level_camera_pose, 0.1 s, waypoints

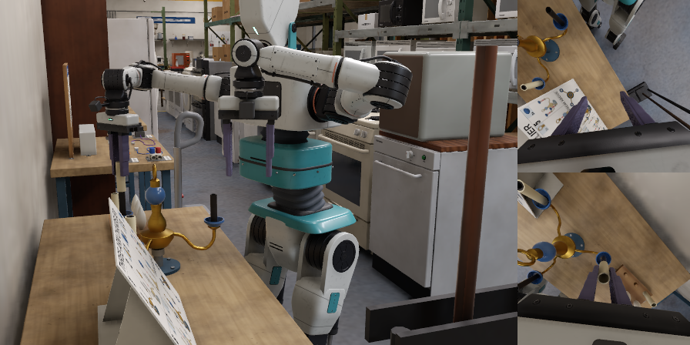R -398 345 1544, 0 100 0, -81 0 59, 24. L -22 268 1210, 0 100 0, 99 0 -10, 78. Base. Camera 597, 0 22 98, 100 0 0
R401586636500600500419500559024 L494567552500600500599500490078 B500500500

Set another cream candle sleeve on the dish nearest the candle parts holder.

R401591636500600500419500558018
